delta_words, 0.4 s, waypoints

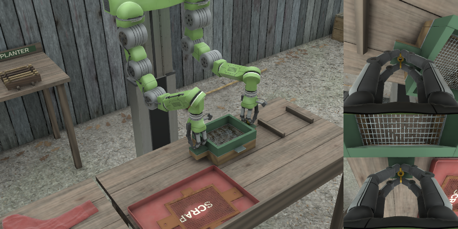R 62 1059 1450, 0 100 0, 57 0 -82, 0, tips 18 -7 146, 18 7 146, -18 7 146, -18 -7 146. L 341 1058 1637, 0 100 0, -66 0 -76, 0, tips 18 6 146, 18 -8 146, -18 -7 146, -18 7 146. Base. Camera 1150, -3 52 85, 100 5 0

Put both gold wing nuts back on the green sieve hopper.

R right 1 cw 46t500513494i500482492m500481490r500519491 L left 1 down 1 away 1 cw 46 open 1t501487494i500520490m500517492r500483492 B500500500
